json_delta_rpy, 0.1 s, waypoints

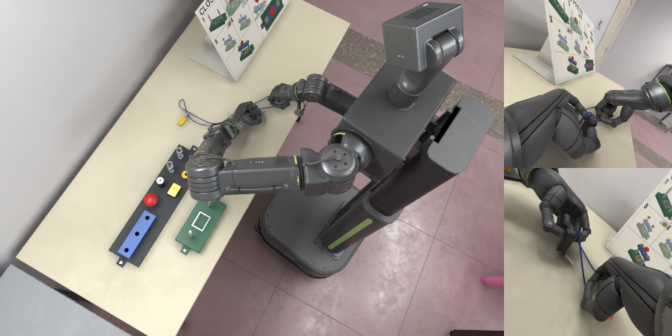R 361 -35 -1, -1 7 -100, 99 13 0, 0, tips 14 35 90, 16 43 91, 6 38 53, -8 36 47, -19 35 43. L 379 43 37, -59 -70 -40, -78 63 5, 7, tips 15 -25 91, 15 -51 93, 5 -38 52, -9 -36 47, -18 -35 43. Base. Camera 80 643 1292, 15 -32 -94, -79 -60 8

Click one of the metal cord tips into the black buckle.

{"right": {"position": {"x": -0.2, "y": 0.1, "z": -1.5}, "rotation": {"roll": -0.1, "pitch": 0.1, "yaw": 0.0}, "thumb": {"thumb_x": 2.2, "thumb_y": 8.2, "thumb_z": -4.6}, "index": {"index_x": 2.0, "index_y": -7.7, "index_z": -4.4}, "middle": {"middle_x": 0.0, "middle_y": 0.0, "middle_z": -0.1}, "ring": {"ring_x": -0.1, "ring_y": 0.1, "ring_z": -0.1}, "little": {"little_x": 0.2, "little_y": 0.0, "little_z": -0.1}}, "left": {"position": {"x": 4.9, "y": 14.9, "z": -0.2}, "rotation": {"roll": -0.3, "pitch": 0.0, "yaw": 0.4}, "grip": 0.00, "thumb": {"thumb_x": 0.4, "thumb_y": -10.2, "thumb_z": -4.1}, "index": {"index_x": 1.5, "index_y": 9.9, "index_z": -5.2}, "middle": {"middle_x": 0.0, "middle_y": 1.0, "middle_z": 0.8}, "ring": {"ring_x": -0.2, "ring_y": -0.2, "ring_z": -0.3}, "little": {"little_x": 0.4, "little_y": 0.0, "little_z": 0.0}}, "base": {"forward": 0.0, "left": -0.1, "turn_left": 0.0}}
